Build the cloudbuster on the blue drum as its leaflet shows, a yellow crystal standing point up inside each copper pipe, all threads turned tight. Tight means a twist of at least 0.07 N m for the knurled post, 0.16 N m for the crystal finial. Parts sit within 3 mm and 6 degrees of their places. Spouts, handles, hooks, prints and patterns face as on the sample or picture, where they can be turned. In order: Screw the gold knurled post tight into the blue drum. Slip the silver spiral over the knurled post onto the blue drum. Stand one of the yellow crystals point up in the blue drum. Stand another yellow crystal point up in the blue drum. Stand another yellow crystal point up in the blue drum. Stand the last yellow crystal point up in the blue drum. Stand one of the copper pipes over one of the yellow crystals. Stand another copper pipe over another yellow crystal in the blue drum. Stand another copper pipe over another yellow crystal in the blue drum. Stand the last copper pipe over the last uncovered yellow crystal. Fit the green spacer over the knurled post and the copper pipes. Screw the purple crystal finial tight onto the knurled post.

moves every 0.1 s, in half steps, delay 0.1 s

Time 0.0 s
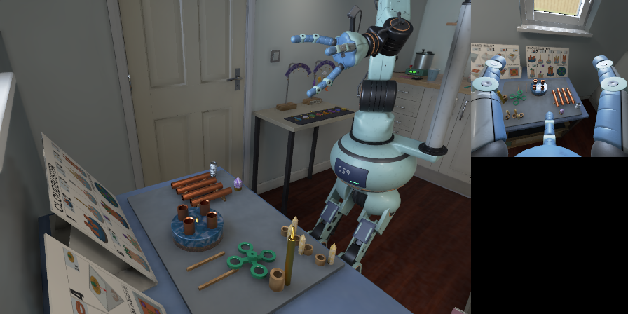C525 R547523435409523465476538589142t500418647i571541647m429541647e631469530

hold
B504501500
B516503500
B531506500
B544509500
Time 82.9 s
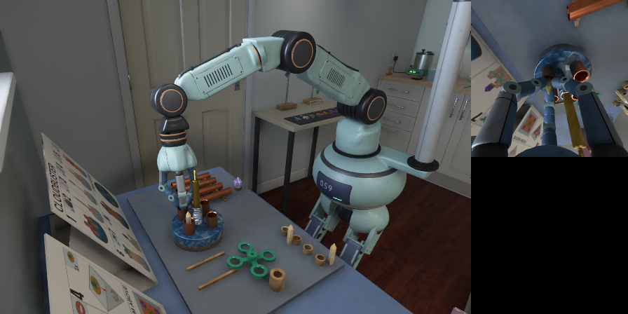C525 R468603400509598484596487477009t500487646i511506646m489506646e536517450

Rt500494500i505502500m495502500
Rt500493500i506503500m495503500
Rt500496501
hold
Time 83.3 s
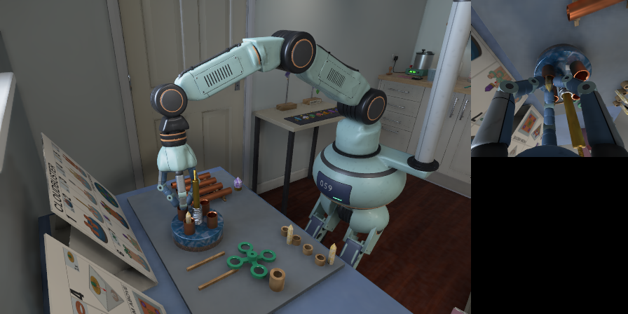C525 R468603400509598484596487477019t500482646i515508646m485508646e536517450

hold
Rm499501500
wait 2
R500474500
R500444500
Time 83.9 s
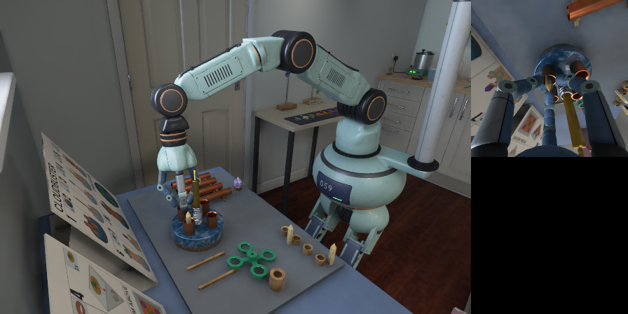C525 R468603400509598484596487477024t500480647i518510646m483510646e536517450

R500410500
R503390499
R516392496499498497500
R534406489498498496500
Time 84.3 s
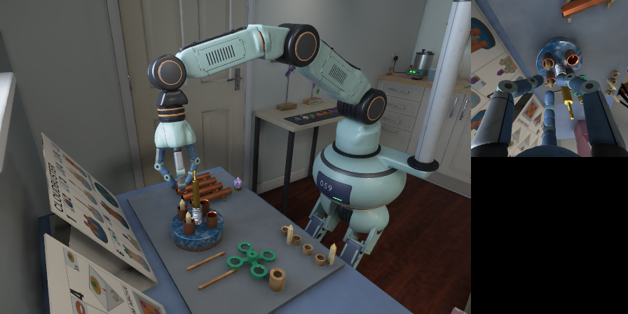C525 R469585400509598484596487477024t500480647i518510646m483510646e538512452

R565432479491496495500
R592460472487494495500
R608482468485494494500
R617498465482496492500
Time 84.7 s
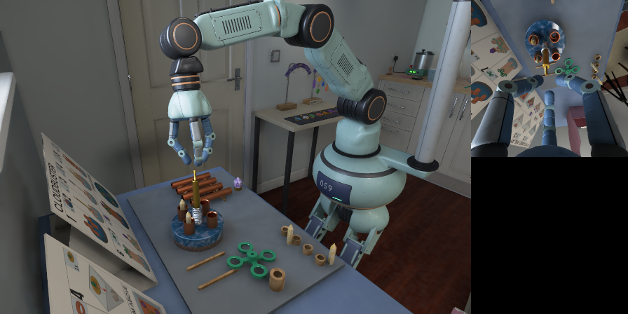C525 R482570395512597478597483481024t500480647i518510646m483510646e548500454

R617514465481498494500
R618528466481500494500
R613542468482504495500
R607554469487506495500
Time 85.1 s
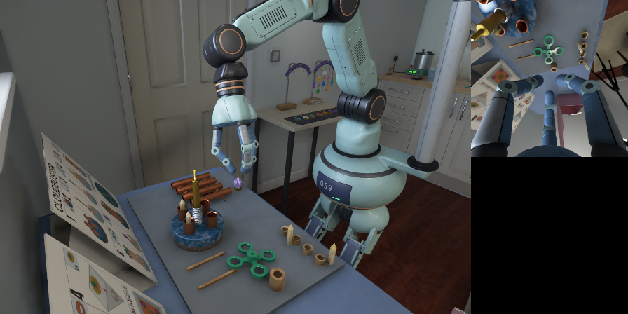C525 R507572387517592465596477485024t500480647i518510646m483510646e563486458

R606564468489506496500
R601570468490506497500
R601570468494506499500
R601566468495504501500
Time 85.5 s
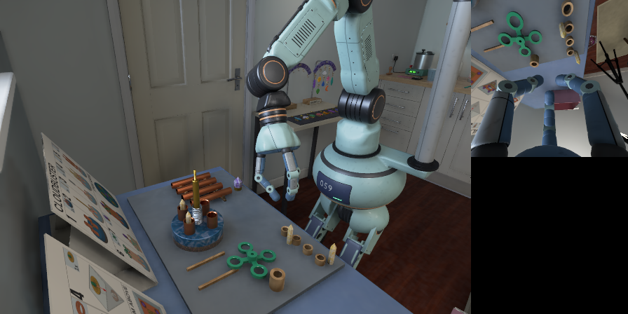C525 R531586380517588456595473483024t500480647i518510646m483510646e572482458

R602560471495502504500
R593554475497500505500
R563548483
R526538492
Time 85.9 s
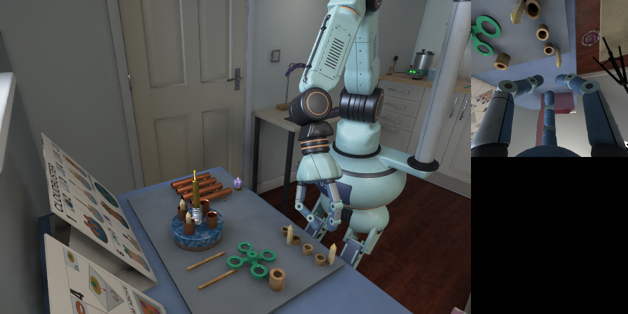C525 R552599374514587454595475481024t500480647i518510646m483510646e577481454

R505520499500500500500
hold
hold
hold
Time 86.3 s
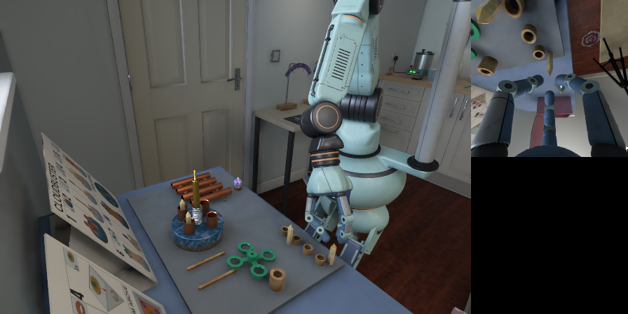C525 R556604373513588454595476481024t500480647i518510646m483510646e577483451

hold
R500512500
R500524500
R501530498
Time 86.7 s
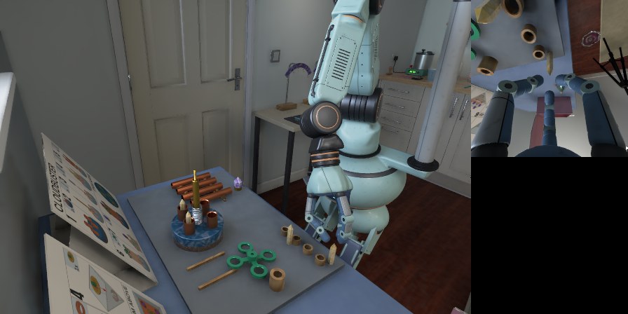C525 R556605373513588454595476482024t500480647i518510646m483510646e576483451

R501532498499498502500
R502528501
R499520502
R499512502
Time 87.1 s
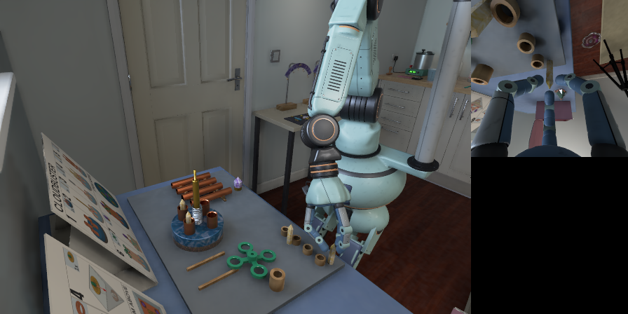C525 R556611373513587453596476483024t500480647i518510646m483510646e574486447

R500504500
hold
Rt500505500i496498500m504498500
hold
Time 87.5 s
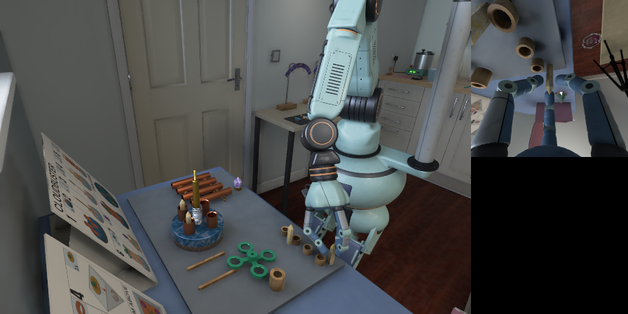C525 R556613373513587453596476482024t500480647i518510646m483510646e573487446

Rt500505500
Rt500505500i496498500m504498500
Rt500505500i496498500m504498500
Rt500506500i496498500m504498500
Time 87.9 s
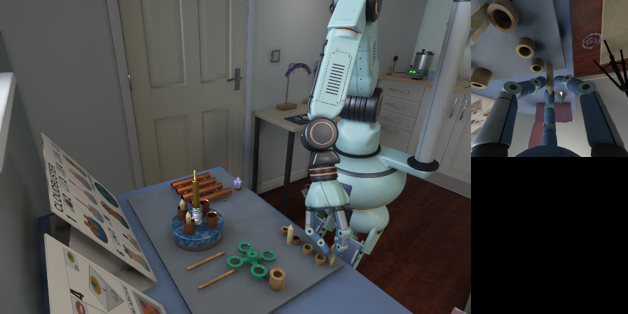C525 R556613373513587453596476482014t500486647i514508647m487508646e573487446

Rt500500499i500500499m504497500
Rt500503498i496497498m503498498
Rt500505497i493495496m505496497
Ri493496497m503498497
